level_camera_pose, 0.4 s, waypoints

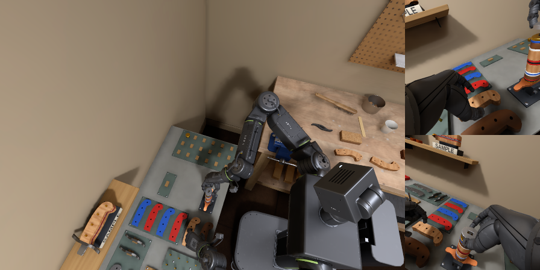R 21 946 279, -18 90 -39, -94 -3 34, 13, tips 13 22 104, 13 59 105, 6 37 53, -9 36 47, -18 35 43. L -35 1039 127, 10 92 39, 93 5 -37, 24, tips 13 -14 104, 13 -64 106, 6 -36 62, -8 -34 55, -18 -33 50. Base. Camera 1122, -1 86 51, 100 1 0
R505737320482590461406497534013t500500500i500500500m500500500r500500500l500500500 L491760282510592539593505463024t500500500i500500500m500500500r500500500l500500500 B500500500

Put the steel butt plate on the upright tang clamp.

R505740320482590461406497534016t500499500i500502500 Lr500500499
